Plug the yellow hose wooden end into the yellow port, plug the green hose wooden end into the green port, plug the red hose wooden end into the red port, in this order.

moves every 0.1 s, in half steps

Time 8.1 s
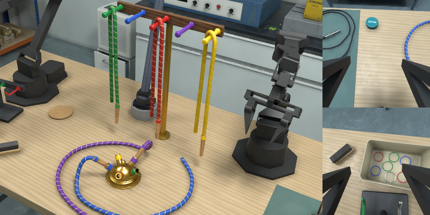C533 R353668538492584447404508528066 L572658462464577448416497555066

R499490496496500501500 L499490496498500501480
L490496501499510503500
L475504508499526503500
L456514514502548506500
L444526521505564509500
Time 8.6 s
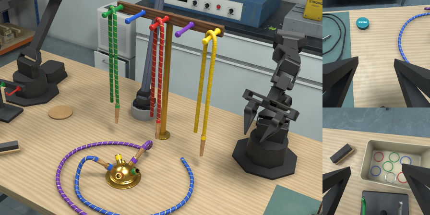C533 R353668538492584447404508527066 L568659464455577455427498569046

L437530525504576513500
L435530526504582520500
L437526525503582522500
L439522526502582525500
L446522528502582525500
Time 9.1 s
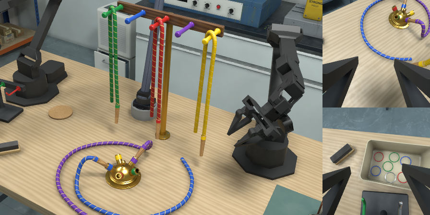C533 R353668538492584447404508527066 L556666469431572490478492597046

L455522529500584527500
L465524528500584527500
L471522528500584527500
L477520526499582528500
L477520526497584528500
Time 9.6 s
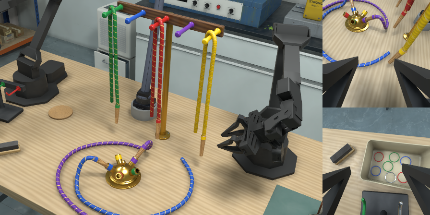C533 R353668538492584447404508527066 L551673476427560534538494592046

L480522528497586528500
L481526527497588528500
L481530527497588528500
L481536527495588529500
L481538527496576527500
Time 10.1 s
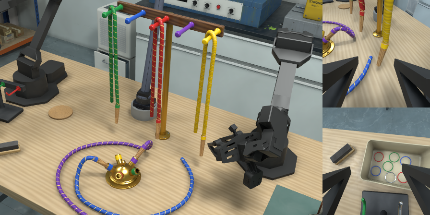C533 R353668538492584447404508527066 L547680482449549571583508555046

L481536527496558520500
L485526520496536514500
L489514510
hold
hold
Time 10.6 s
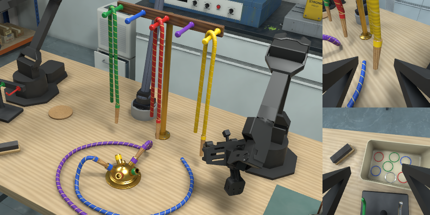C533 R353668538492584447404508527066 L546685486461546580592514537046

L494498500
L487506519499502504500
L478516541504502505500
L471526560
L471530566504500505500
L474526557
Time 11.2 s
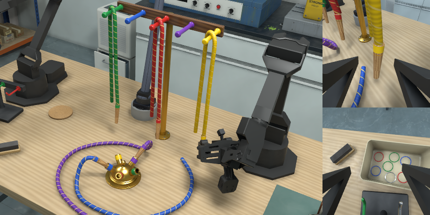C533 R353668538492584447404508527066 L542688493461544581592515536046

L479522545
L484512528501500502500
L490506516
hold
hold
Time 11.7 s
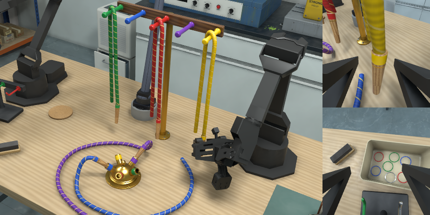C533 R353668538492584447404508528066 L540691498460543581592516537046

L499498503501500502460
L499498503501500502460
L499498503501500502460
L498498501501500502466
hold
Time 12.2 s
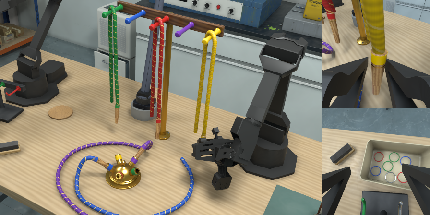C533 R353668538492584447404508528066 L540692498460543581592516537017

L498496501
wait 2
L493494498499500503500
L475486481495496504500
L451480459489494504500
L412480438482488504500
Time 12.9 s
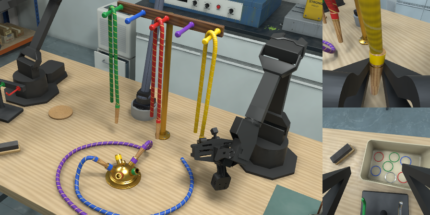C533 R353668538492584447404508528066 L538691497459544580591516538011

L379484426478484505500
L357488423477480507500
L344488422479478507500
L341486426480476509500
L338484429482474508500
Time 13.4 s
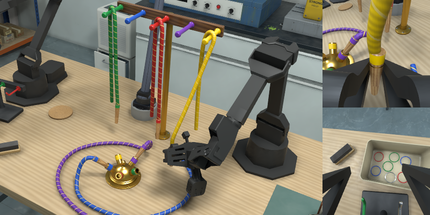C533 R353668538492584447404508528066 L513690482449553567585523547011

L336478436484474509500
L334472443487472511500
L330470450487470513500
L328468457490470514500
L329464465492468513500
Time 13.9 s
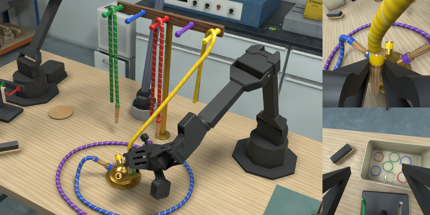C533 R353668538492584447404508528066 L482688472435556551574530560011

L333458470494468515500
L332454475495466516500
L333452477497466518500
L332452481500466519500
L338452492501466516500
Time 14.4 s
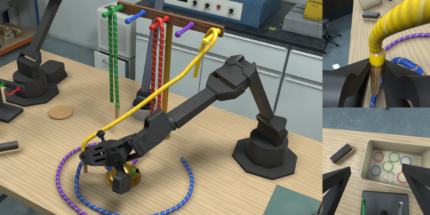C533 R353668538492584447404508528066 L450684466422552534556535575011

L347458516502472512500
L366466546497484503500
L422486582491508484500
L487506607483530468500
L549514619481544454500
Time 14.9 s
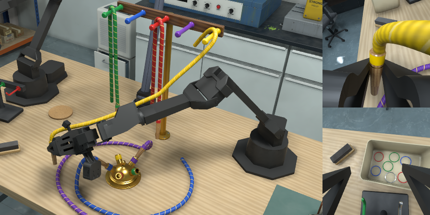C533 R353668538492584447404508528066 L430685476423558528553532579011

L588512614479548448500
L614492610481548447500
L630468607482550451500
L638458602485550454500
L640460589486548458500
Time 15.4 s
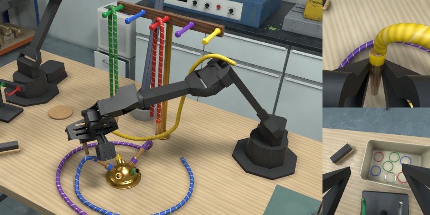C533 R353668538492584447404508528066 L452693497464584540584511552011

L619466568489540466500
L590468544493530477500
L552468525
L526466510497510499500
hold
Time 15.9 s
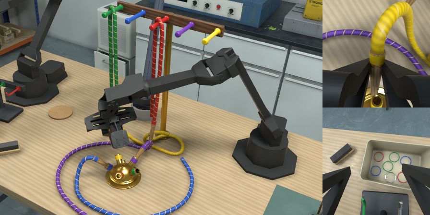C533 R353668538492584447404508528066 L469693506490591541593494536011

hold
hold
hold
hold
hold
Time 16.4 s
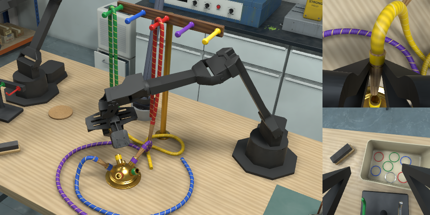C533 R353668538492584447404508528066 L470694506491591541594494535011

hold
hold
hold
hold
hold
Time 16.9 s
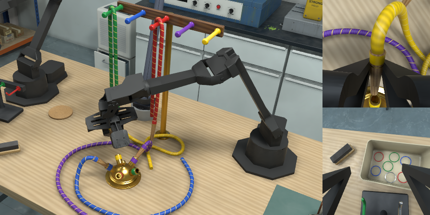C533 R353668538492584447404508528066 L470694506491591541594494535011

hold
hold
hold
hold
hold
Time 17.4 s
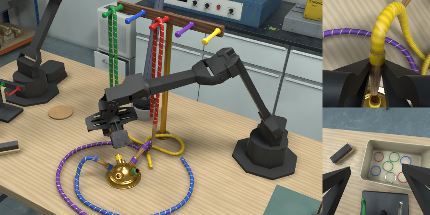C533 R353668538492584447404508528066 L470693506491591541594494535011

hold
hold
hold
hold
L495464504
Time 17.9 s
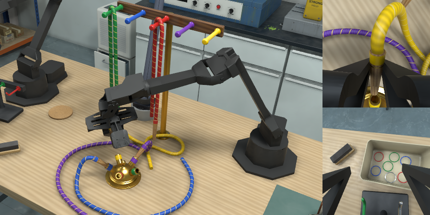C533 R353668538492584447404508528066 L470693506491591541594494535011

hold
hold
L499470492504498511500
L502478480509498514500
L505490475511496513500
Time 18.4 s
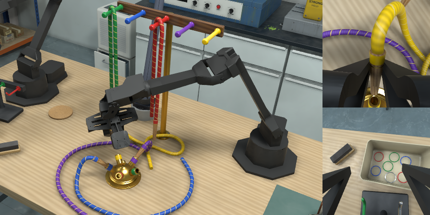C533 R353668538492584447404508528066 L470694506490590543594494534011

L503496472507494508500
L500490481
hold
hold
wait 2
L500468500
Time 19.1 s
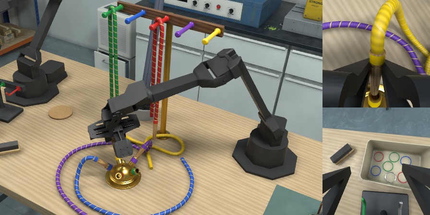C533 R353668538492584447404508528066 L471697503488588545593494536011

L504460499497500505500
L504458499
hold
hold
hold
L489472497497500509500
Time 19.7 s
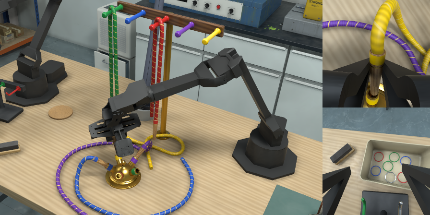C533 R353668538492584447404508528066 L472696503489589545593493536011

L484480495497502509500
L489490491
L496498489500502506500
L501506483
L508512474501498502500
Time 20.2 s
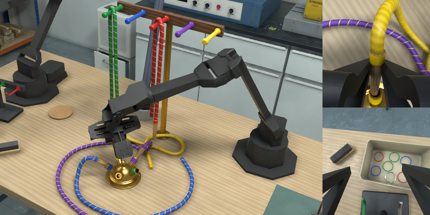C533 R353668538492584447404508528066 L472697502488589545594495535011

L515522449499492498500
L523534423496488493500
L529540402493484492500
L531538395491484490500
L530528400
L532522399
L532520399489486493500
L534520396
hold
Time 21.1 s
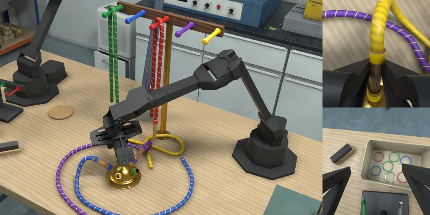C533 R353668538492584447404508528066 L473700500489589545593494535011

hold
L536514391
L539510386489486493500
L540510384
L540508384
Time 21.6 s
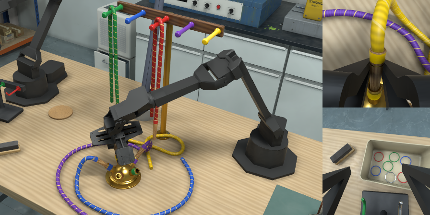C533 R353668538492584447404508528066 L474700499489589545594494534011

hold
hold
hold
L524498419491486499517
L512488446494490502500
L500480473496496506500
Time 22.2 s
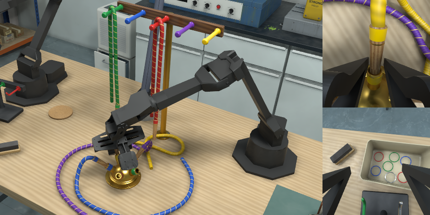C533 R353668538492584447404508528066 L476702494490589544593493537024

L474460530502504514500
L471458541
L473454540
L474436538505504515500
L472414536510500518500
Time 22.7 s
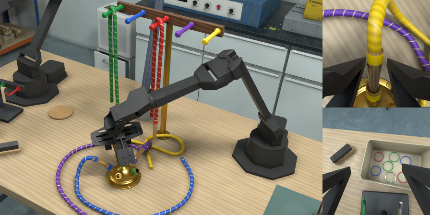C533 R353668538492584447404508528066 L474700500489588546594494534027

L467402542514498518500
L467400547516498518500
L473418538
hold
L485446511
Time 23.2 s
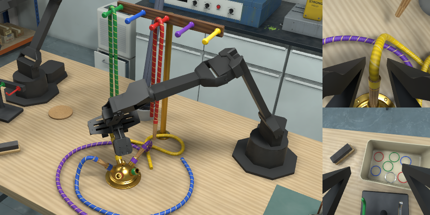C533 R353668538492584447404508528066 L470692506485583553594495535027

hold
L489458504499500511473
L493478498501498508500
L496496493503498503500
L497502490
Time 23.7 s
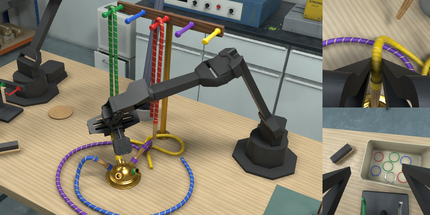C533 R353668538492584447404508528066 L470692506484583554593495535010

hold
L499498490501498502500
L501500483
L511518456497494497500
L524538425493488492500
L534554398492484488500
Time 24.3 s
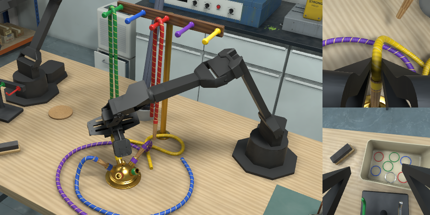C533 R353668538492584447404508528066 L470693506484582555594495535009

L544562376489482485500
L546552371489482485500
L548542369
L546538369
L539528374
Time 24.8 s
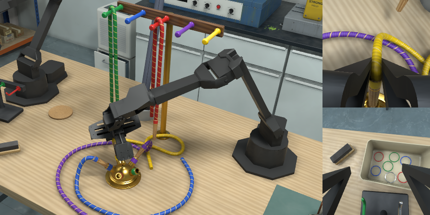C533 R353668538492584447404508528066 L471695505485583554593494535010

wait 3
L535522369489482491500
L531516364487482492500
L531516362
L531518362
L531520362
hold
hold
L523506389490482495500
L513490416493486498500
